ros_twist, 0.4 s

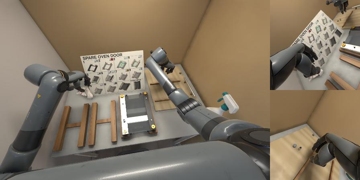R 648 -320 88, 0 1 -100, 23 -97 -1, 22, tips 17 28 124, 25 66 125, 6 66 125, -13 40 67. L 501 219 197, 0 0 -100, -90 43 0, 25, tips 17 -26 123, 25 -68 124, 6 -68 124, -13 -41 67. Base. Camera 122 -11 659, 57 -8 -82, -14 -99 0

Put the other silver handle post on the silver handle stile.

right_twist: {linear: {x: 0.025, y: -0.029, z: -0.017}, angular: {x: -0.01, y: 0.00, z: -0.19}}
right_gripper: {position: 0.022}
right_thumb: {thumb_x: 0.000, thumb_y: 0.000, thumb_z: 0.000}
right_index: {index_x: 0.000, index_y: 0.000, index_z: 0.000}
right_middle: {middle_x: 0.000, middle_y: 0.000, middle_z: 0.000}
right_ring: {ring_x: 0.000, ring_y: 0.000, ring_z: 0.000}
left_twist: {linear: {x: 0.000, y: 0.000, z: 0.000}, angular: {x: 0.00, y: 0.00, z: 0.00}}
left_gripper: {position: 0.026}
left_thumb: {thumb_x: 0.000, thumb_y: 0.000, thumb_z: 0.000}
left_index: {index_x: 0.000, index_y: 0.000, index_z: 0.000}
left_middle: {middle_x: 0.000, middle_y: 0.000, middle_z: 0.000}
left_ring: {ring_x: 0.000, ring_y: 0.000, ring_z: 0.000}
cmd_vel: {linear: {x: 0.000, y: 0.000}, angular: {z: 0.000}}
